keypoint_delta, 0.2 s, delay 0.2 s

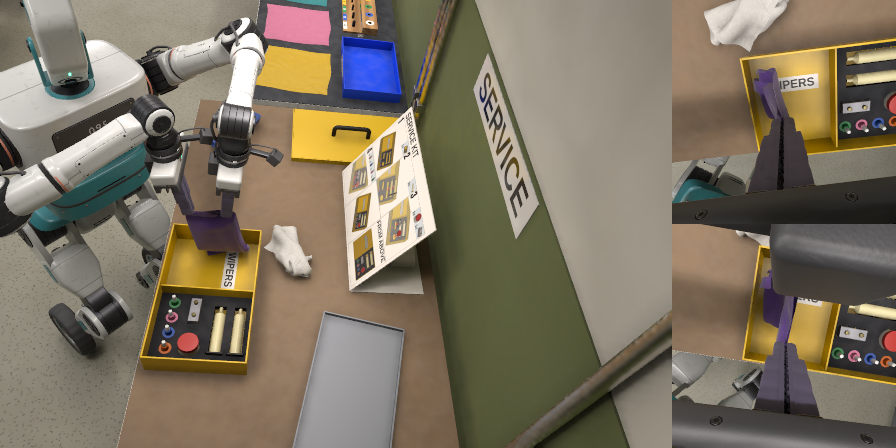R -211 920 769, 15 99 1, 3 0 -100, 2. L -125 919 771, -9 100 0, 3 1 -100, 2. Base. Camera 1131, 10 77 63, 99 -13 0

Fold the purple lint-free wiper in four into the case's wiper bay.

R500525471500501495500501504 L501524471502500503502501494 B500500500
